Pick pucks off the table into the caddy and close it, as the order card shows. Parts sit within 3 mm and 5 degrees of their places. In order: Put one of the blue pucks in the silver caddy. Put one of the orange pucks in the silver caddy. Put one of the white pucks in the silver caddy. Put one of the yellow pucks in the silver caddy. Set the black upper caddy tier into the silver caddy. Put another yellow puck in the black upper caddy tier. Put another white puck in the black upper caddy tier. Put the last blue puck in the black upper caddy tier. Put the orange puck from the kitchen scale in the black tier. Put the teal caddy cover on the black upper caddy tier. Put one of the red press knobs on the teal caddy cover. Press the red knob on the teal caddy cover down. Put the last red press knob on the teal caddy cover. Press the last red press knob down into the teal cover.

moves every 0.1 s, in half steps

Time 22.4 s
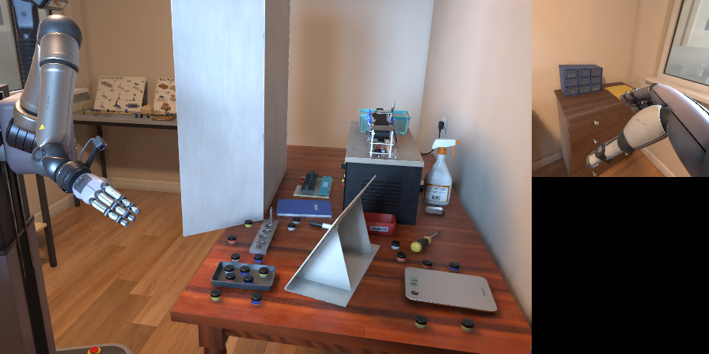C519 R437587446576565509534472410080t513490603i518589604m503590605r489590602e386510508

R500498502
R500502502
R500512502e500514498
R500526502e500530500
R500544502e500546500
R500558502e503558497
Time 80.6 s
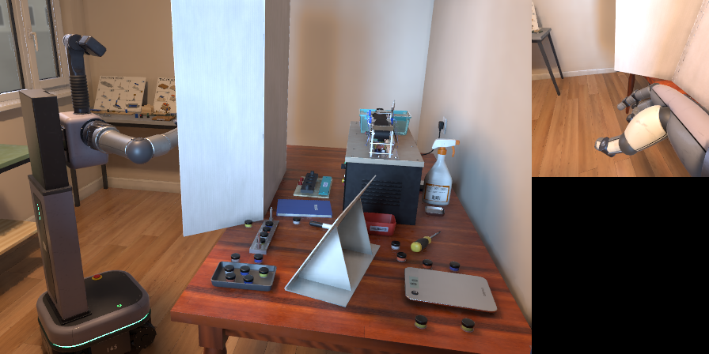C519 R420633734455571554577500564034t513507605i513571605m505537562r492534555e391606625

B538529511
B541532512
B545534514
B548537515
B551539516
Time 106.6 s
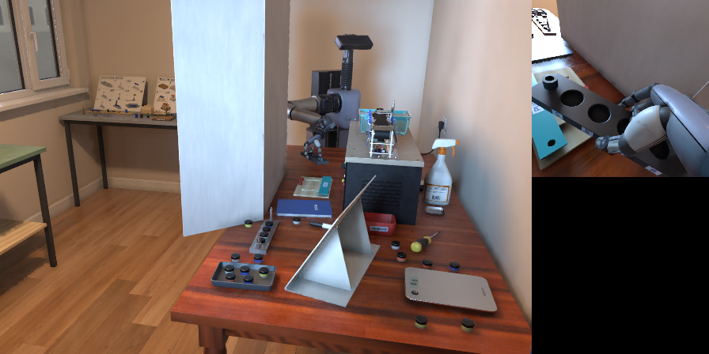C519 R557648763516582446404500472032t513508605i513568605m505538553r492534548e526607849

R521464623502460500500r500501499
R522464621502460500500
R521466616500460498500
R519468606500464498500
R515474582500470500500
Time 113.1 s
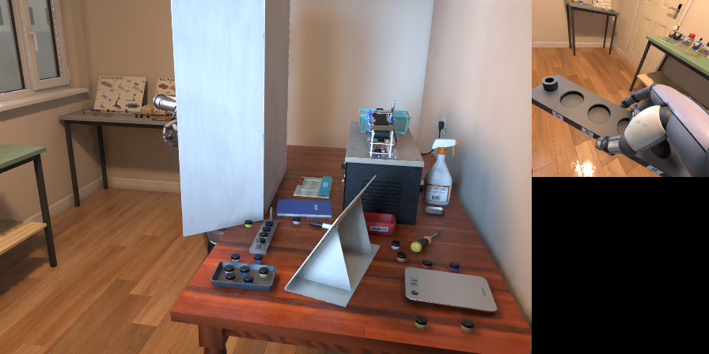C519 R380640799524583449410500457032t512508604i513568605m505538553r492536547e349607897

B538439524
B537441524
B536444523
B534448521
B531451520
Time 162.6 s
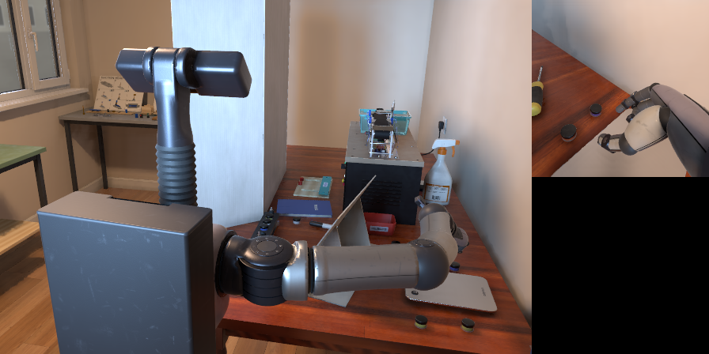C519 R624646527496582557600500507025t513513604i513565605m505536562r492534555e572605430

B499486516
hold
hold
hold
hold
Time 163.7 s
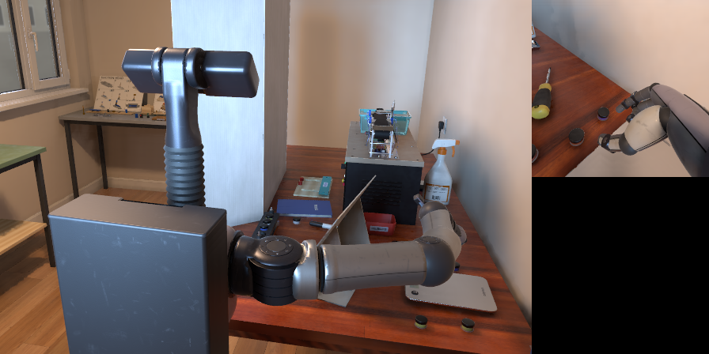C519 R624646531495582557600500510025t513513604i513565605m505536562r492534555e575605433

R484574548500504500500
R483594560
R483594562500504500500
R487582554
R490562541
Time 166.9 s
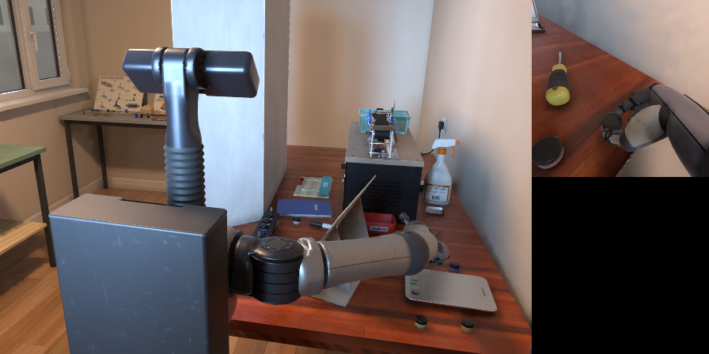C519 R621664545496582557600500507013t513521604i514556605m505536557r492534551e571610450

R488404450
R484400432m500500498r500500498
R482400423
R481402419m500500498r500501498
R480410421
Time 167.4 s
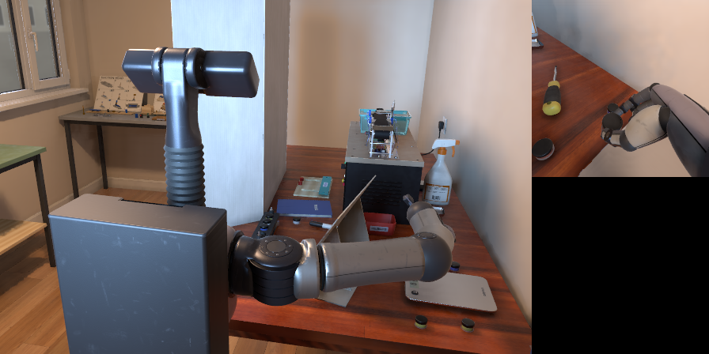C519 R619646533496582557600500507013t513521604i512556605m505536554r492534549e575604434

R482422430
R487442445m500501499r500501499
R492464467
R494482484
hold
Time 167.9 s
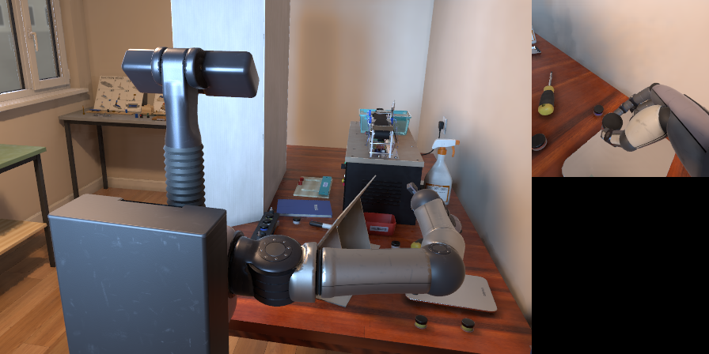C519 R617635523496582557600500507013t513521604i512556605m505537553r492536547e575604423

hold
hold
B500501499
B500506492
B501517479
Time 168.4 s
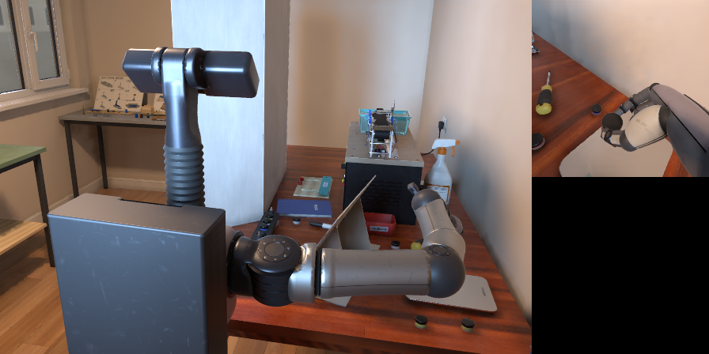C519 R617635521497582557600500506013t513521604i512556605m505537553r492536547e575604422

B502530463
B503541450
B503550439
B504556431
B505559426
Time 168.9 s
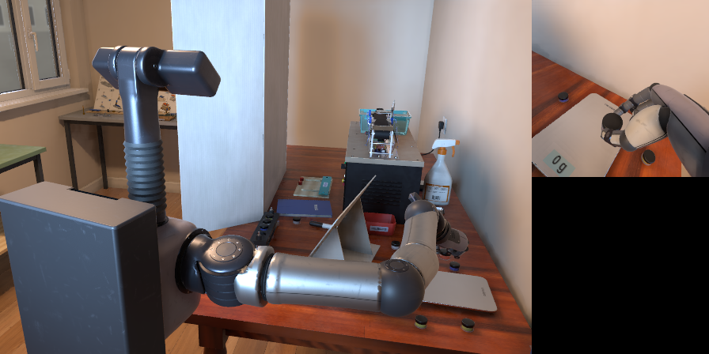C519 R612635495509582557599500485013t513521604i512556605m505537553r492536547e553604409

B506560425
B506558428
B505552434
B503544444
B502534457
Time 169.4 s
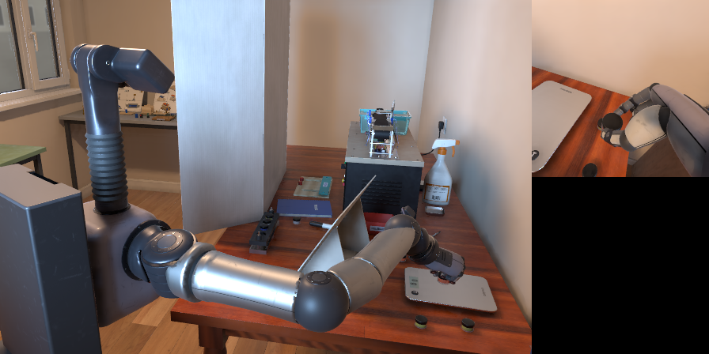C519 R601635469522582553593500462013t513521604i512556605m505537553r492536547e521604398

B501523472
B501511486
B501506494
B501511493
B502522486
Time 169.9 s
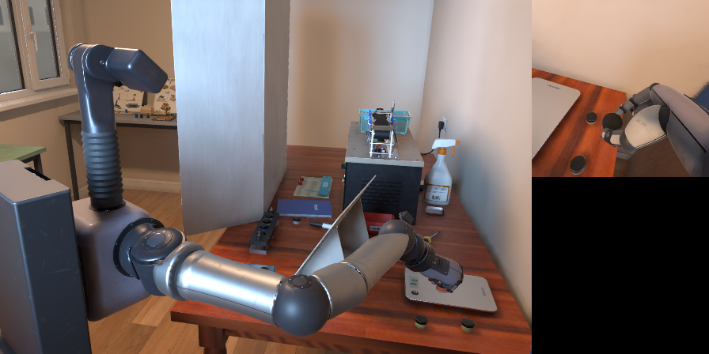C519 R598636464524582552590501457013t513521604i512556605m505537553r492536547e513604397

B503532478
B504541472
B505549467
B506556462
B507562458
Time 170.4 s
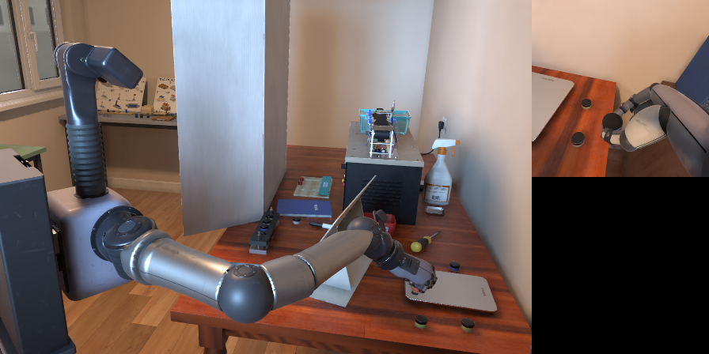C519 R582635462530582549585500447013t513521604i512556605m505537553r492536547e493604404

B508566455
B509569453
B509571452
B509571451
B509570452
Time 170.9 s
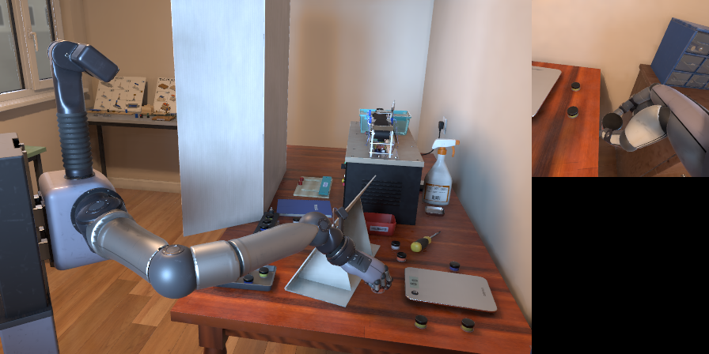C519 R560635461538582543575500433013t513521604i512556605m505537553r492536547e462604419

B509568454
B508564456
B507558459
B506552464
B505545470
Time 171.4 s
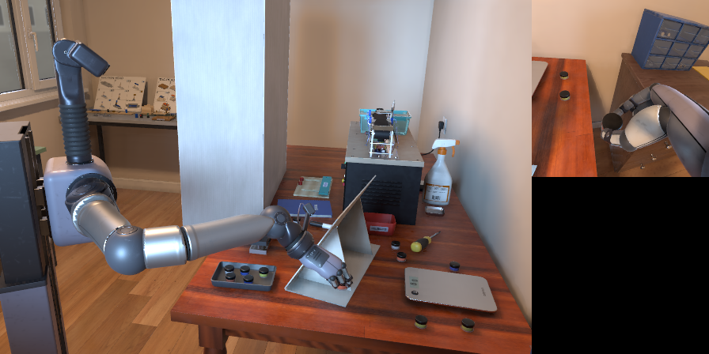C519 R541635464544582537564500423013t513521604i512556605m505537553r492536547e437604438

B504536475
B502527481
B501518488
hold
hold
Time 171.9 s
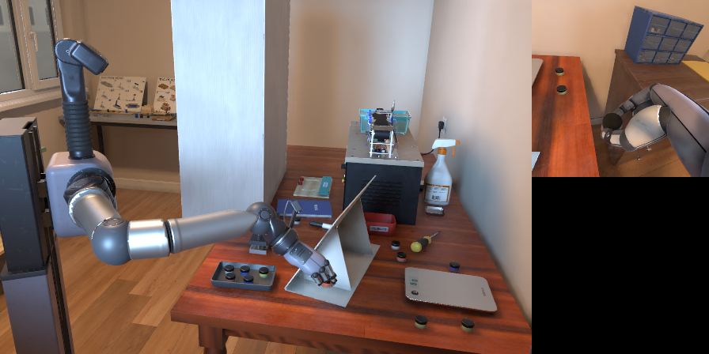C519 R535635466546582534560500420013t513521604i512556605m505537553r492536547e428604446

hold
hold
hold
R476496523500492500500
R453498540500484500500
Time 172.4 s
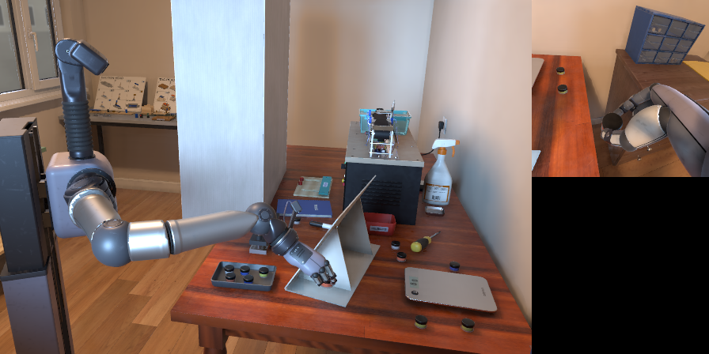C519 R534635467545582535561500421013t513521604i512556605m505537553r492536547e428604446

R424500564500476500500
R406500582500468500500
R393502593500464500500
R387504598500462500500
R386506602500460500500
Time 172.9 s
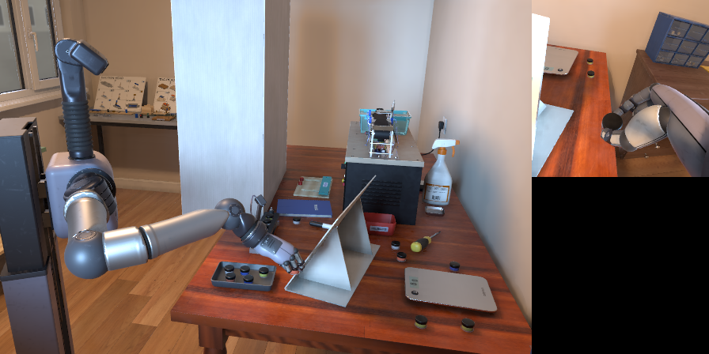C519 R515636482537582544576499435013t513521604i512556605m505537553r492536547e417608441

R389506607500460500500
R396506612500460502500
R403506618500460502500
R415508627501460502500
R428508635501460502500
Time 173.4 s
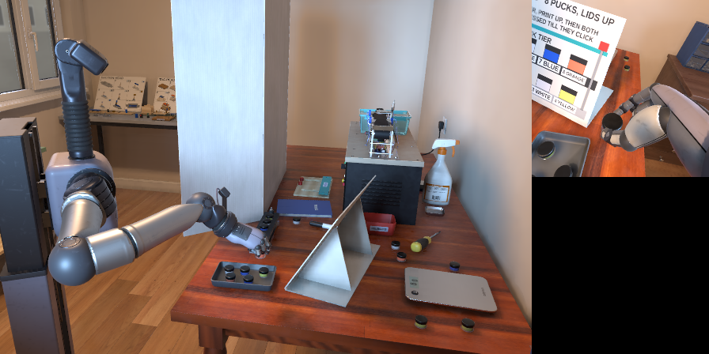C519 R496637504525582552590500457013t513521604i512556605m505537553r492536547e410610439

R444508643502460500500t500514496r500501500
R460506647500460500500
R477506651500460500500
R493508653500460502500
R508508652500460500500
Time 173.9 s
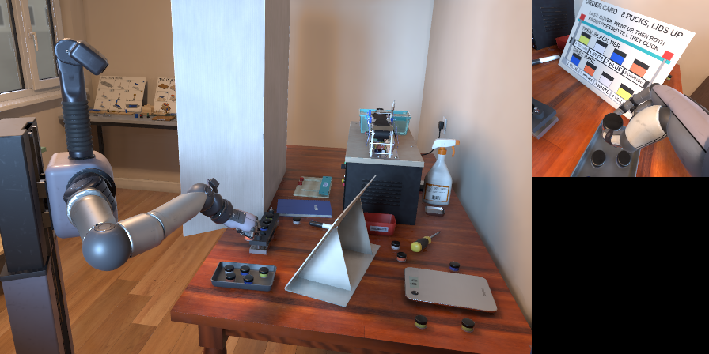C519 R489638533510582556598500483013t511521604i512556605m505537553r492536547e424605444

R520508653500460500500e617468578
R527508651500460500500
R530510652500462500500t502514496
R532516652502462500500
R533524648502462499500
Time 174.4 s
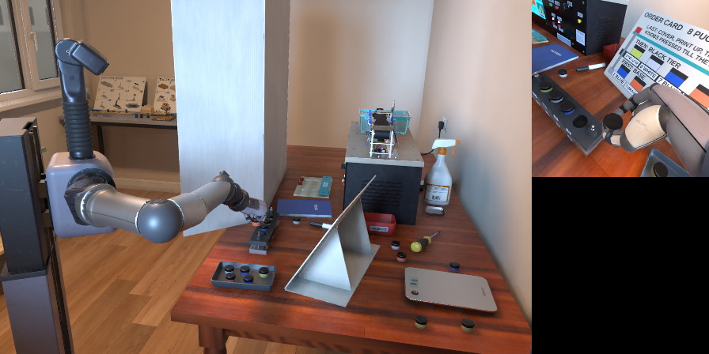C519 R494641562495582557600501509013t511521604i512556605m505537553r492536547e446599461

R529546625502462499500
R524566596500464498500e552522583
R514576559500472498500
R507572529500482500500
R503550511
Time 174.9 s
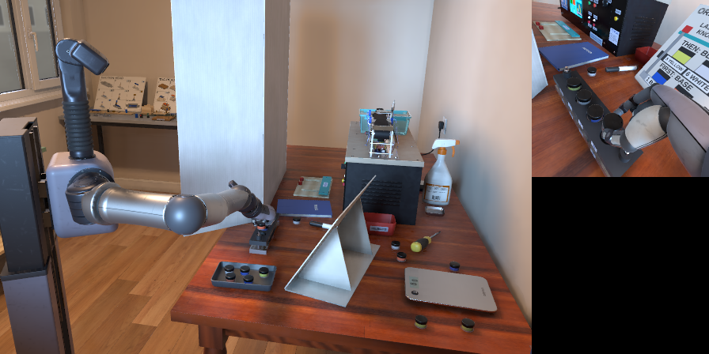C519 R498653577484582555596500528013t512521604i512556605m505537553r492536547e456602477

hold
R500510502t503514496
hold
hold
hold
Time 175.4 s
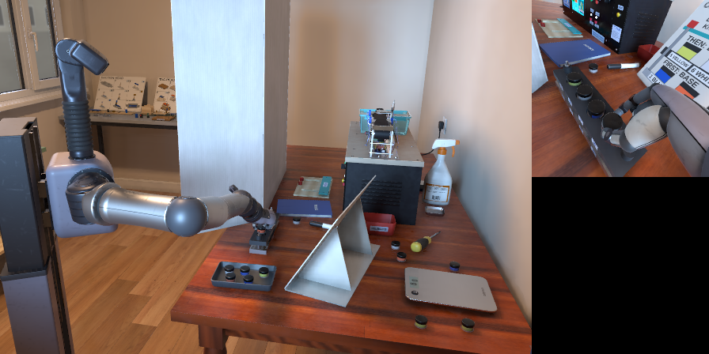C519 R498656577483582555596500529013t513521604i512556605m505537553r492536547e456603477

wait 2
R498500500
R499502498
R499506498
R498510500
R498514500
R498516501
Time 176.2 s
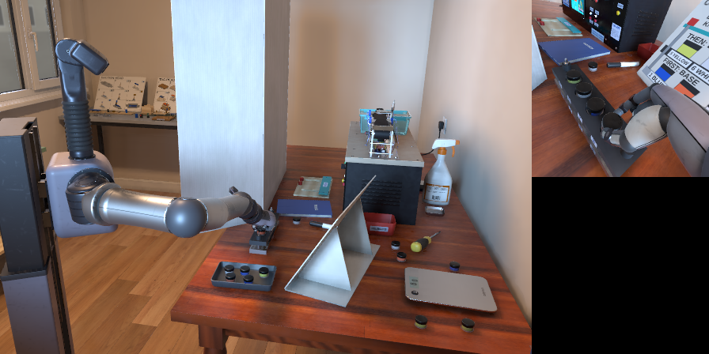C519 R498657576483582555596500529013t513521604i512556605m505537553r492536547e456604477

R498516501t500513497
hold
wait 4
R498502500
R498504500
hold
